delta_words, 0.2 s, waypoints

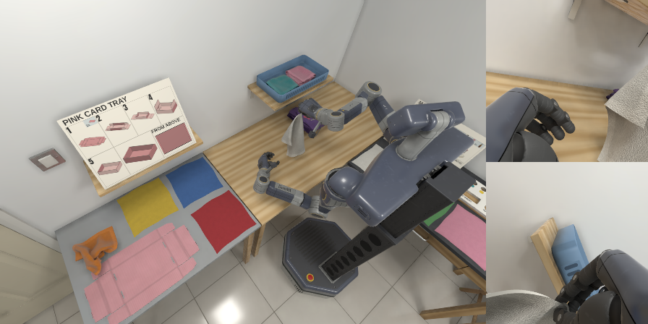R 320 852 922, 3 77 63, -74 -41 54, 0, tips 16 41 123, 20 55 127, 5 52 124, -12 48 122, -28 50 109. L 198 1081 795, 71 47 53, 56 9 -83, 35, tips 15 -22 124, 21 -72 126, 4 -72 125, -13 -72 122, -28 -75 109. Base. Camera 1225, 2 81 58, 100 -2 0

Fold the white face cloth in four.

R right 0t500514494i499487495m499498500r500500500l500500500 L right 0 tipaway 0 open 1t500500500i500501500m500501500r500501500l500501500 B500500500
